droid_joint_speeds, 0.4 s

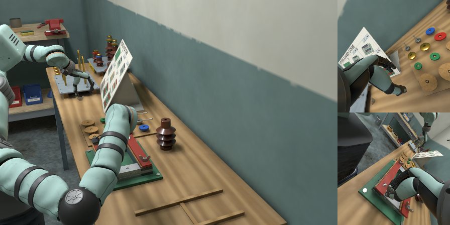R joints 66 71 -29 119 137 -92 -3, 447 -162 905, 0 -1 -100, -2 100 -1, 9, tips 13 27 105, 18 46 105, 3 50 106. L joints 121 118 -92 136 -127 83 -141, 453 365 951, 0 0 -100, -97 -25 0, 53, tips 13 -7 104, 17 -72 105, 3 -72 105. Torso joints 124. Base. Camera 251 -1147 1493, 34 85 -40, 93 -37 -2

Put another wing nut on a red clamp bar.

[0.12, -0.15, -0.14, 0.10, -0.23, 0.09, 0.25, 1.00, 0.000, 0.000, 0.000, 0.000, 0.000, 0.000, 0.000, 0.000, 0.000, 0.00, 0.00, 0.00, 0.00, 0.00, 0.00, 0.00, 0.34, 0.000, 0.000, 0.000, 0.000, 0.000, 0.000, 0.000, 0.000, 0.000, 0.000, 0.000, 0.000, 0.000]
